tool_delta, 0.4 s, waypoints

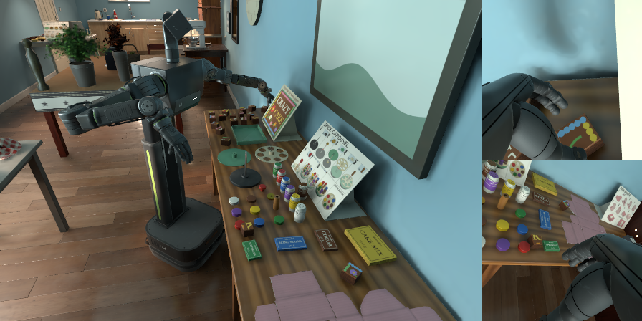R -215 517 864, 0 100 0, 87 0 -50, 81, tips 13 -10 103, 18 89 104, 3 90 105, -11 90 102, -24 88 86. L 244 732 1957, 10 96 -24, -68 -11 -72, 50, tips 13 -8 104, 20 -71 106, 5 -71 105, -8 -34 56, -18 -33 50. Base. Camera 806, 1 53 85, 100 -2 0

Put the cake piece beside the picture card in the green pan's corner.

R500500500t500500500 L491496539500501499501t500500500i500500500m500500500r500500499l500500500
